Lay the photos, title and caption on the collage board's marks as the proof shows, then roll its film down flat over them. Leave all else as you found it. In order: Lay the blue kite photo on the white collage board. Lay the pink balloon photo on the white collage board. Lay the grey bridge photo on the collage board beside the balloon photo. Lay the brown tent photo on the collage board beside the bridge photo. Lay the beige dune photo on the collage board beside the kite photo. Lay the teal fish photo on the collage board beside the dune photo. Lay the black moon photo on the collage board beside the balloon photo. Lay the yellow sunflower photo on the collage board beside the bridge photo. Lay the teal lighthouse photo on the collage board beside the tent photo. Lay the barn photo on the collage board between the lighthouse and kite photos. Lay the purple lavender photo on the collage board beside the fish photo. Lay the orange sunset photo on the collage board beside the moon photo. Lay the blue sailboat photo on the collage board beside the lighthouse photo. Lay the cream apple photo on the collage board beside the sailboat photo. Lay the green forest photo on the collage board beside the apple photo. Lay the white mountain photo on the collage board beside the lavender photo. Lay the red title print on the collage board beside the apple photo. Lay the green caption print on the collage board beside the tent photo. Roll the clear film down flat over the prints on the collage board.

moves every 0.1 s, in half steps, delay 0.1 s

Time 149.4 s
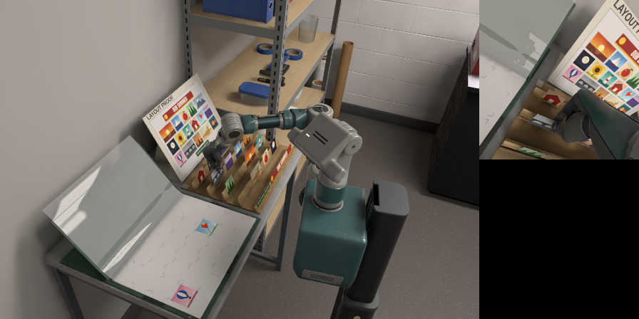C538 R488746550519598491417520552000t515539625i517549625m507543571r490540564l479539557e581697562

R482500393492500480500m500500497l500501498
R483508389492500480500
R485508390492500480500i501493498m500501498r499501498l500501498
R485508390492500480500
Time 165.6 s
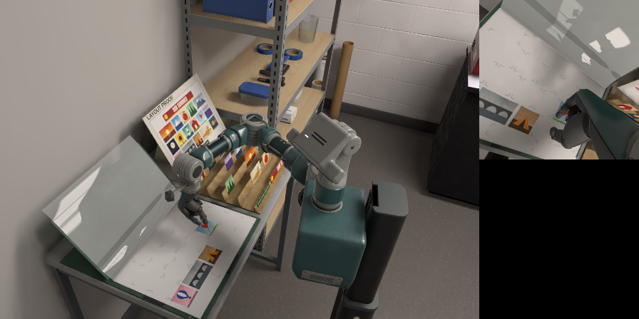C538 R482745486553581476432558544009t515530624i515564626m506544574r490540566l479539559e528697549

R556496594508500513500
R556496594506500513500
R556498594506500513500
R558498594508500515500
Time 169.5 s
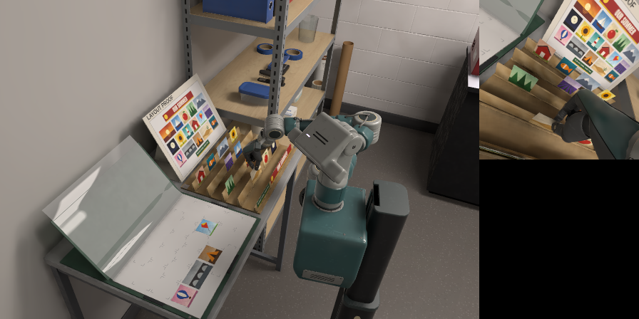C538 R526753562517598493416519551000t515539624i517551625m506544572r490540563l479539557e621695547

R484444453497500491500i501495498m500500497l500501498
R469458427495500484500e442506536
R457482411492500479500t501507498m500500497r500501498l500501498
R449498404489500475500
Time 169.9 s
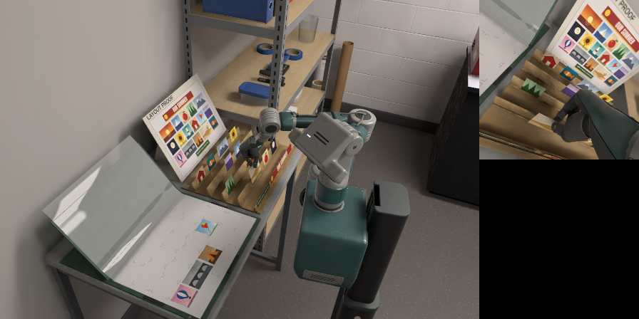C538 R523744552524597490418526551000t515539625i517551625m506544568r490540561l478540555e616695551

R448506401489500475500
R448506399489500475500
R451506398489500475500
R453506399489500475500
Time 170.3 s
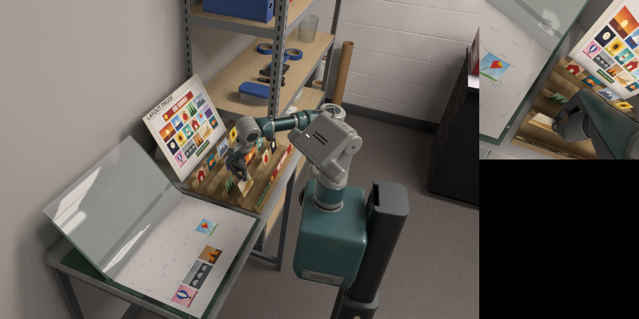C538 R513745531541590483424544548000t515540624i517551625m506544566r490541559l478541553e592696560

R454508401491500476500e366506505
R454512401491500476500e369502496
R455516399489500475500
R457516400489500475500
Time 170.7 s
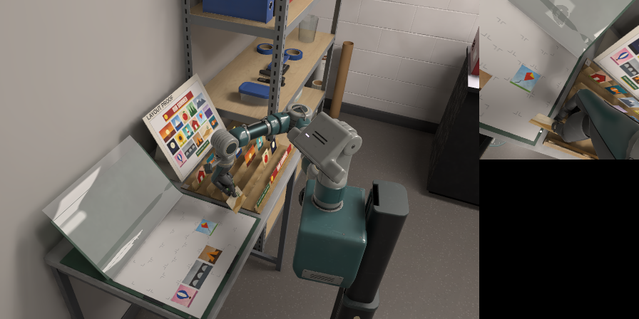C538 R502747508557578476435561544000t515540624i517551625m506544566r490541559l478541553e556698561

R457516400489500475500
R461524405490502478500
R466534417492502480500
R477540440494500487500
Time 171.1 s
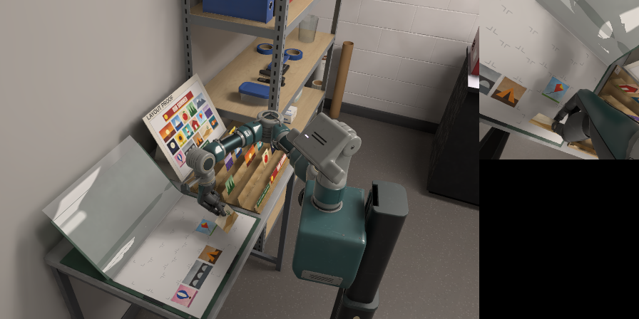C538 R494751489569566471446574540000t515540624i517551625m506544566r490541559l478541553e533702552

R488546467
R498538487
R501518496500500500500
hold
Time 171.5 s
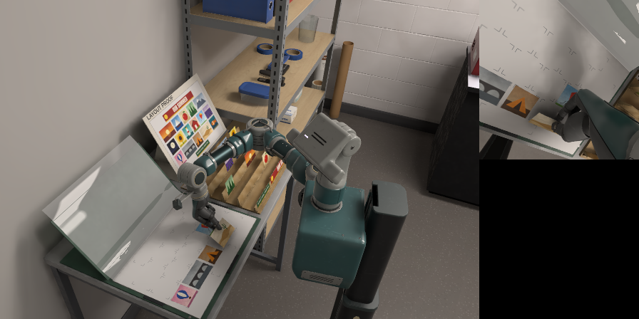C538 R493759485571563470448576538000t515540624i517551625m506544566r490541559l478541553e529706550

hold
R501508498
R501514498499498502500
hold
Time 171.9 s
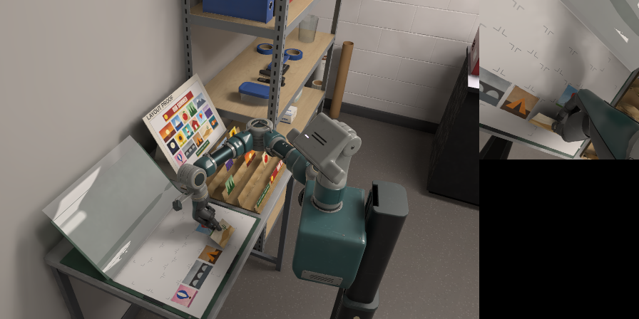C538 R492760485571563470448577538000t515540624i517551625m506544566r490541559l478541553e529707550

R501502498
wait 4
R503500499
hold
R503500497
hold
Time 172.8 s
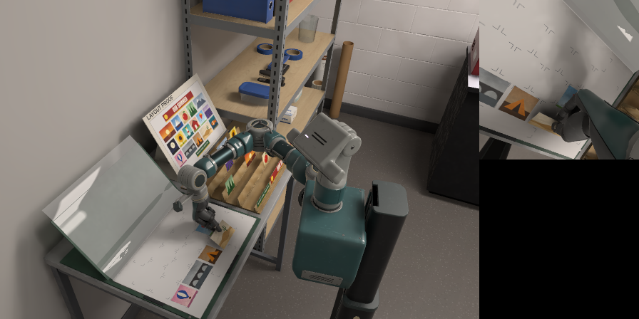C538 R492761485571564470447576538000t515540624i517551625m506544566r490541559l478541553e529707550

hold
R499498497
R497496497500498500500
hold
R501500498
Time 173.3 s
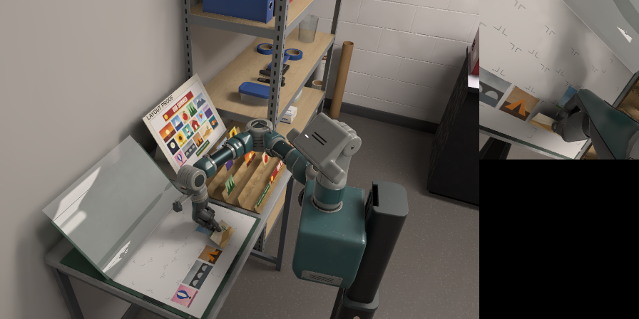C538 R492760485572563471447576537000t515540624i517551625m506544566r490541559l478541553e529707550

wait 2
R501500498
hold
Rt500504499i500496499r500501500
Rt500501500i500498500r500501500
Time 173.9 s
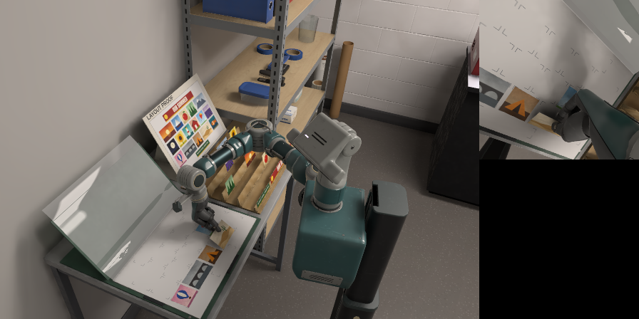C538 R492761485572564471447576537000t515540624i517551625m506544566r490541559l478541553e529707550

Rt500499500i500501500r500499500
Rt500499500r500499500
Rt501499500i500503500
Rt500499499i499507501
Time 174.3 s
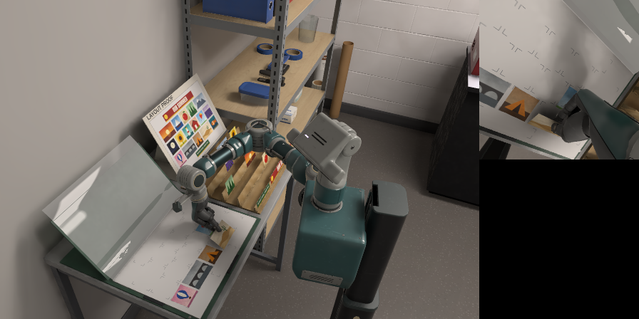C538 R492761485572564471447576537000t515537625i517550625m506544566r490541559l478541553e529707550

Rt500495499i498511500m500500501r500500501l500500501
Rt500491499i498517499m500500504r500500502l500500502
Rt500493500i499512499m500500506r500499503
Rt500497500i499506500m500500502r500499503
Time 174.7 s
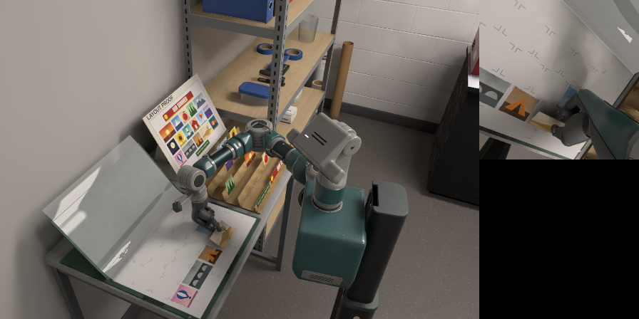C538 R492761485572564471447576537007t515531624i516561625m506544569r490540561l478541555e529707550

R496496501501500503500m500500502r500499503l500500502
R466484514506500513500m500500502e494484498
R438468528512500523500i500499500r500500502e494470500
R457442541511500525500m500500502r500501502l501499503
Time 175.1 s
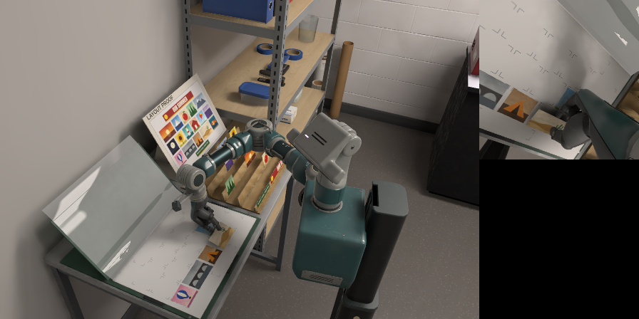C538 R489760486569566472445574538010t515530624i515564626m507544572r491539564l478540557e529706549

R497424549510500522500m500500502
R516432568508500520500
R512456586508500520500
R502482599507500517500
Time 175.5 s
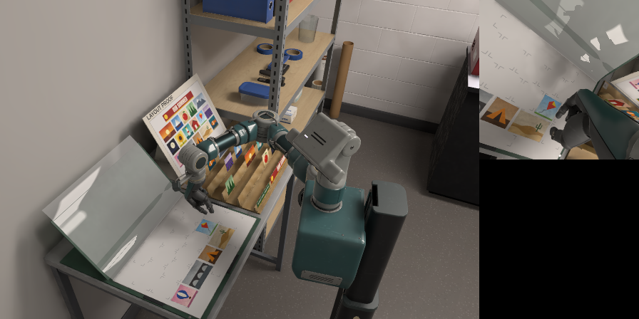C538 R485746500556580478433560544009t515530624i515564625m507543574r491540566l479539559e539698555

R496492604507500517500
R496498604507500517500
R496498604507502517500
R496498604507502517500
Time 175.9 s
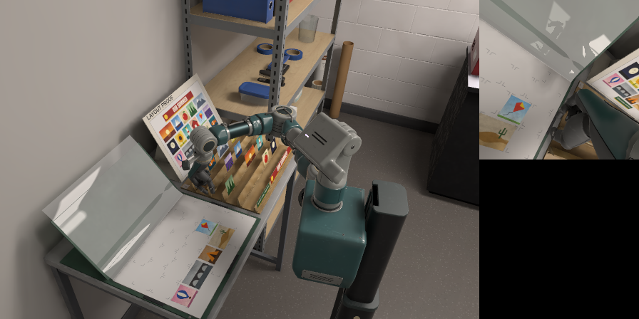C538 R483745519547586481427550546009t515530624i515564625m507543574r491540566l479539559e551698559

R495498606507500517500e561494513
R498498604509500518500
R498498604509502518500
R498498604507502517500
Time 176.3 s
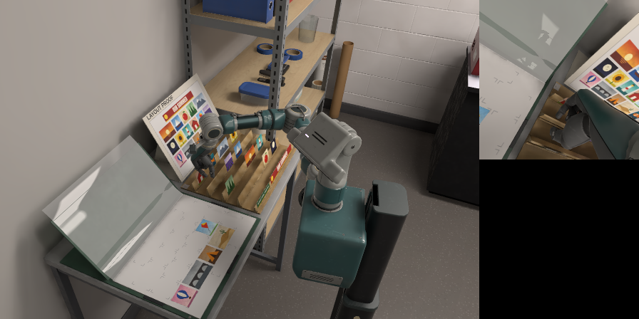C538 R482745544535593486421537549009t515530624i515564625m507543574r491540566l479539559e566697562

R495498606507500517500
R496498604507500517500
R497502600507500517500
R502520585508502515500
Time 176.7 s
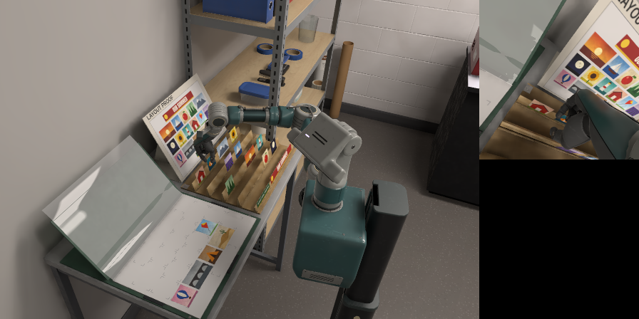C538 R480745567524596489418526551009t515530624i515564625m507543574r491540566l479539559e573698562

R504538564506502513500
R506546533
R506542508
R504526495
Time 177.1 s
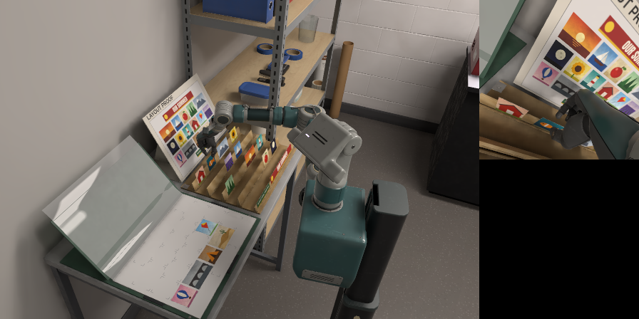C538 R480753579517598492417519552009t515530624i515564625m507543574r491540566l479539559e576699562

hold
hold
hold
R503500499t500504500i500495500
R503502499
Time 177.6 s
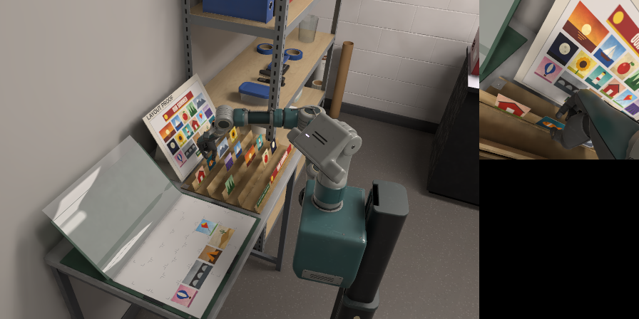C538 R481755578517598492417519552009t515530624i515564625m507543574r491540566l479539559e576699562

Rt500504500i501494500
Rt500504500i501494500
Ri501494500
Rt500504500i501494500
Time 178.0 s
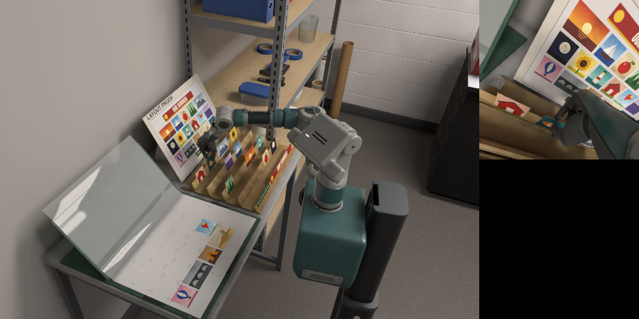C538 R481756578517598492417519552002t515534624i516558626m507544575r491540566l479539559e576699562

Rt500504500i501495499
Rt500504500
Rt500504500
Rt500502499i500498499
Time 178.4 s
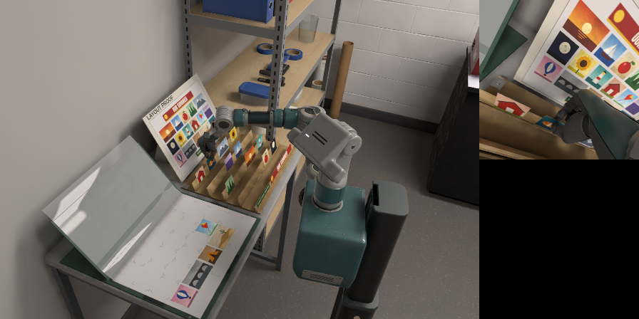C538 R481756578517598492417519552000t515538624i517552625m507544575r491540566l479539559e576699562

Rt500504498i500494498m500500497r499500498l500500498
R501494498r500500497
R501474496m500500497l500500497
R504446493t501505499m500500497r500500497
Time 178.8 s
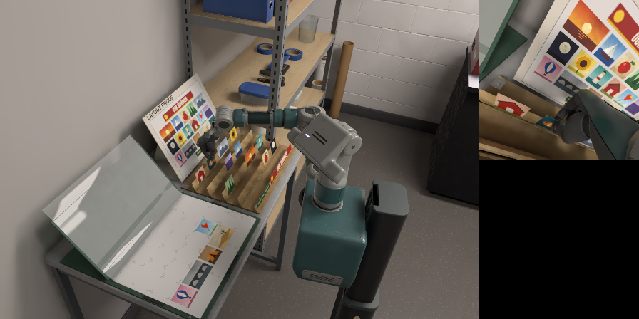C538 R481755578517598492417519552000t515539624i517551625m507544572r490540564l479540558e576699562

R506418487m500500497r500500497l500500498
R510406476m500500497l500501498
R516430444495500490500
R521466414490500478500m500500497r500501498l500501498
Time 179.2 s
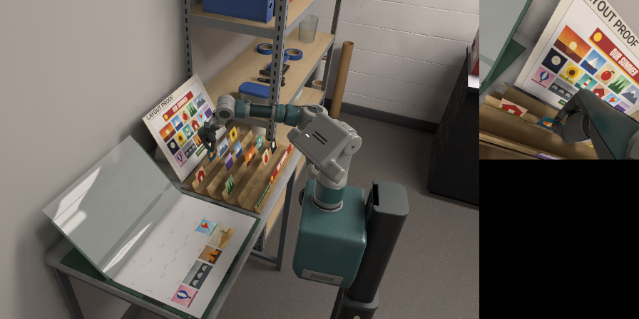C538 R482741576517598492417518552000t515539624i517550625m507544569r490540561l479540555e577697562

R521492395488498471500
R525502390488500471500
R526504388488500473500
R527504389488500473500
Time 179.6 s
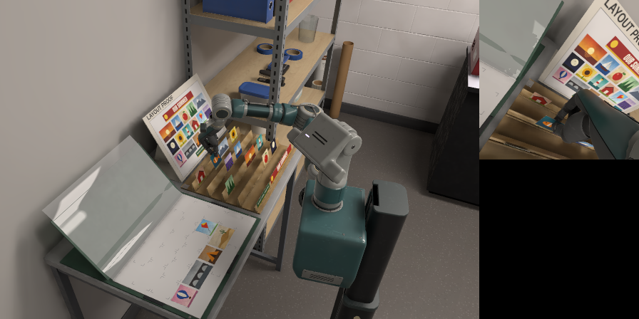C538 R487737557533593486421536550000t515539624i517551625m507544566r490541559l478541554e572697562

R527506389488500471500
R527510389488500471500
R525518390488500471500
R526528393486500470500
